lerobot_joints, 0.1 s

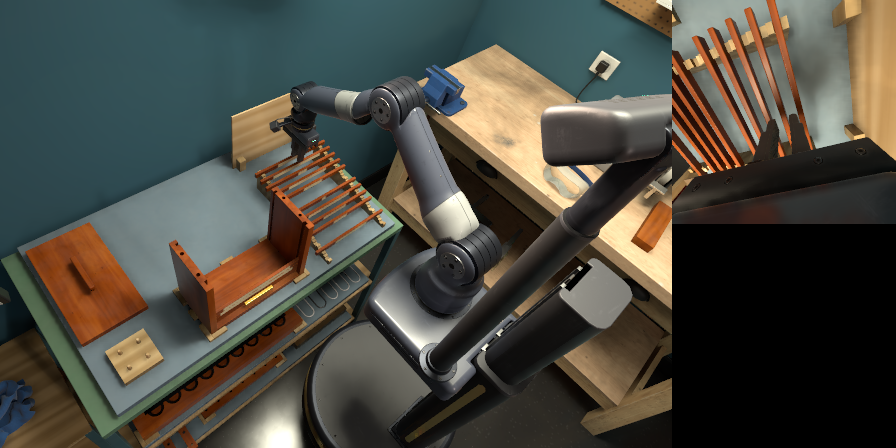R joints 1 63 55 0 62 -92, 654 -7 138, 0 0 -100, 100 2 0, 18. Torso joints 580. Base. Camera -63 687 1146, 36 -49 -79, -65 -74 17
{"j1.pos": 0.8, "j2.pos": 63.1, "j3.pos": 55.0, "j4.pos": 0.1, "j5.pos": 61.9, "j6.pos": -91.7, "grip.pos": 16, "t1.pos": 580.3, "forward.pos": 0.0, "left.pos": 0.0, "turn_left.pos": 0.0}

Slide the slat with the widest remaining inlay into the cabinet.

{"j1.pos": 0.8, "j2.pos": 63.3, "j3.pos": 55.3, "j4.pos": 0.1, "j5.pos": 61.2, "j6.pos": -91.7, "grip.pos": 16, "t1.pos": 580.3, "forward.pos": 0.1, "left.pos": -0.2, "turn_left.pos": 0.0}
